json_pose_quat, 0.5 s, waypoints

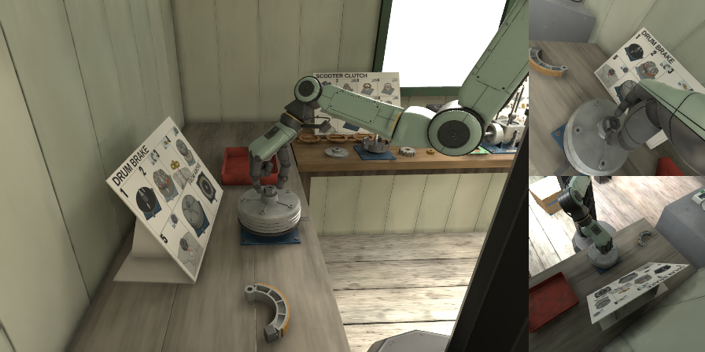R 487 -328 136, -1 0 -100, 100 9 -1, 21, tips 20 28 149, 20 84 150, 8 52 89, -14 48 79. Camera 729 441 575, -25 -85 -45, -96 29 0
{"arm": {"position": [0.487, -0.328, 0.136], "rotation": [0.004, -0.673, -0.739, 0.001], "gripper": 0.021, "thumb": [0.020, 0.028, 0.149], "index": [0.020, 0.084, 0.150], "middle": [0.008, 0.052, 0.089], "ring": [-0.014, 0.048, 0.079]}}

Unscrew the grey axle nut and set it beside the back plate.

{"arm": {"rotation": [0.000, -0.870, -0.492, 0.002], "index": [0.019, 0.084, 0.150], "middle": [0.008, 0.052, 0.090]}}
